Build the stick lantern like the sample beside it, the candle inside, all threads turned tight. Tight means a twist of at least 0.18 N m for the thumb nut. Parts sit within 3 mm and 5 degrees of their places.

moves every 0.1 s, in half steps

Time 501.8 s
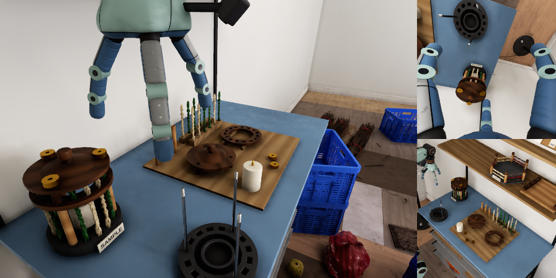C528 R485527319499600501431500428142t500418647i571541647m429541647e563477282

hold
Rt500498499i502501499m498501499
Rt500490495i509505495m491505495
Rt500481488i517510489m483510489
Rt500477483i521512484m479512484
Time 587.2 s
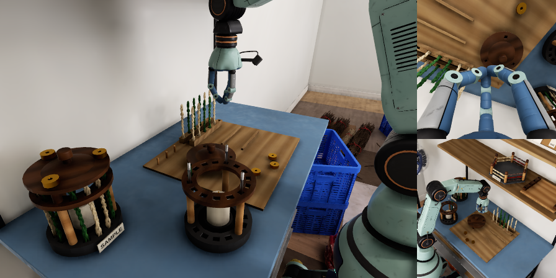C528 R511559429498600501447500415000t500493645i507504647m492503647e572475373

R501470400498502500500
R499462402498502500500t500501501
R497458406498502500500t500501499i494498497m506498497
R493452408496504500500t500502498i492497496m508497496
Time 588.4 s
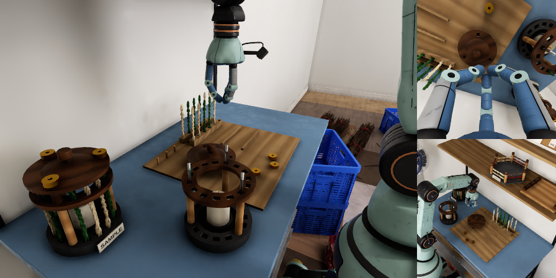C528 R509553412498600499446498416010t500486646i510506646m490506646e582471364

R493544594502498500500
R493540600502496500500i505503500m495503500
R495534602m498501500
R493530606502498500500
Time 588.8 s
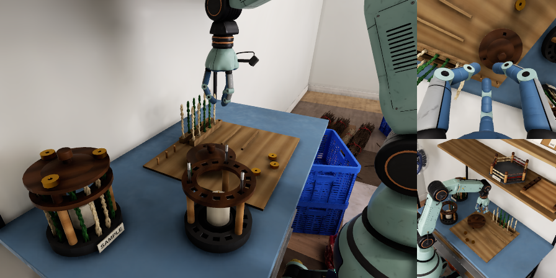C528 R508561434498600499448499415024t500480646i517510646m483510647e571476374

R493522606502498500500
R493516606502496498500
R493512608
R491510610502498500500
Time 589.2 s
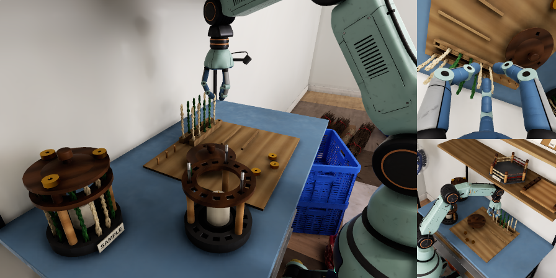C528 R507564458500600499449499414024t500480646i517510646m483510647e562485389

R491508610502496500500
R493508608
R493506600502498500500
R495506588
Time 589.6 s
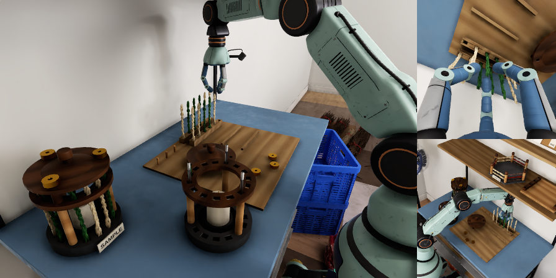C528 R506566480500600500451500413024t500480646i517510646m483510647e555500407

R496506562502498500500
R497508538
R496504516
hold
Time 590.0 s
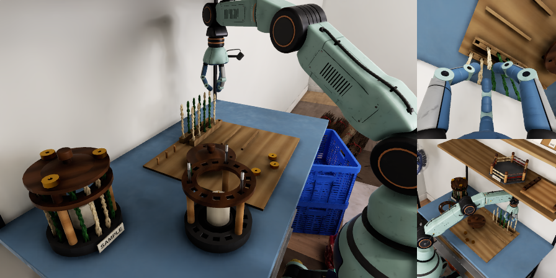C528 R505567488500600500452500412024t500480646i517510646m483510647e553511415

hold
R500500500
R500502500
R500512500502500502500
R500524500
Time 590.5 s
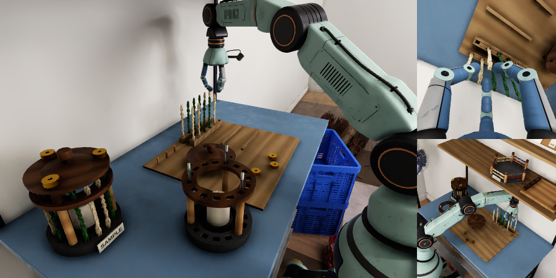C528 R505568488500600501452501412024t500480646i517510646m483510647e553510415

R500528498
R500526500
R500514500
hold
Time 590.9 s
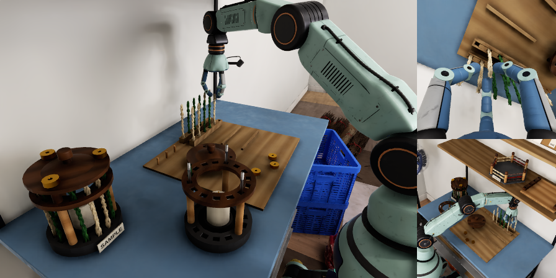C528 R505573488499600501452501412024t500480646i517510646m483510647e553509414

hold
Rt500505500i496497500m505497500
hold
Rt500505500i496497500m505497500
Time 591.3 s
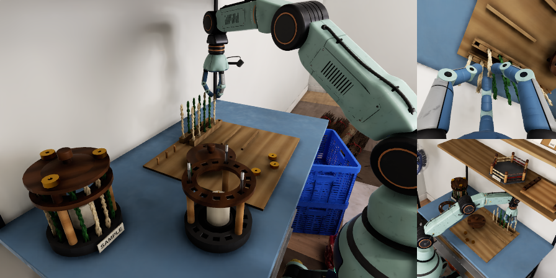C528 R505573488499600501452501412016t500484646i514508647m487508647e553509414

Rt500505500i496498500m505497500
Rt500505500i496498500m505497500
Rt500505500i496498500m505497499
Rt500505500i499500500m501499499
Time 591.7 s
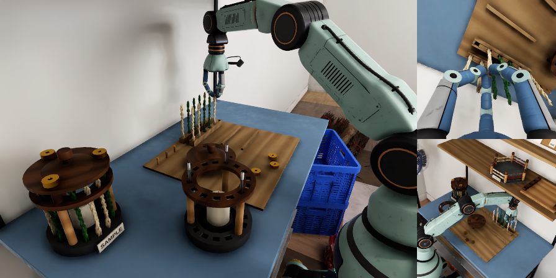C528 R505573488499600501452501412007t500490647i512506647m490505647e553509414

Rt500505500
Rt500505500i500501499
Rt500502498i494497497m506497497
Rt500503497i491495496m510495496
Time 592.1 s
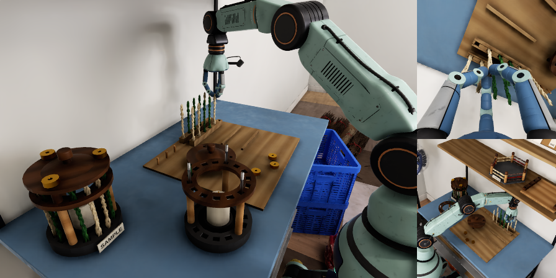C528 R505573488499600501452501412003t500494646i511506646m491505647e553509414

Rm509495496
Ri492497497m508497497
R500498500
R500486500
R500472500
